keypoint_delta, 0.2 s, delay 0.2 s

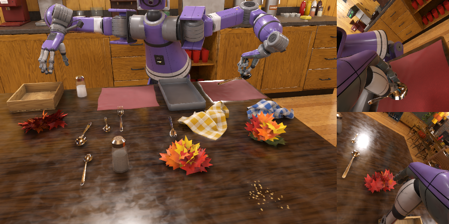R -456 307 1055, 0 100 0, -26 0 -97, 96, tips 15 -12 123, 21 106 124, 4 106 125, -13 107 122. L 382 401 1261, -24 97 2, 59 16 -79, 0, tips 14 -46 123, 24 -54 125, 6 -60 124, -10 -43 56. Base. Camera 1258, 0 44 90, 100 0 0

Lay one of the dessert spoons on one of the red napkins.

R500500500500500500500501500 L511527524502501502502501502t503490496i499507497m500504498r500500500 B500500500
